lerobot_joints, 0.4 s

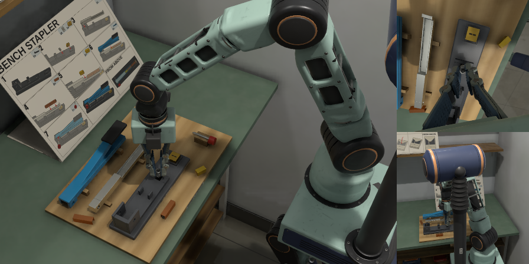R joints -37 21 -19 116 10 45 71, 428 148 924, 0 0 -100, -86 -52 0, 12. Torso joints 329. Camera -35 766 1909, 33 -58 -74, -87 -49 0
{"j1.pos": -36.8, "j2.pos": 20.9, "j3.pos": -19.3, "j4.pos": 115.8, "j5.pos": 9.8, "j6.pos": 44.8, "j7.pos": 70.6, "grip.pos": 9, "t1.pos": 328.8}

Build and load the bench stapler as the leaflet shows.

{"j1.pos": -36.7, "j2.pos": 21.3, "j3.pos": -19.1, "j4.pos": 115.9, "j5.pos": 10.0, "j6.pos": 44.3, "j7.pos": 70.4, "grip.pos": 0, "t1.pos": 328.8}
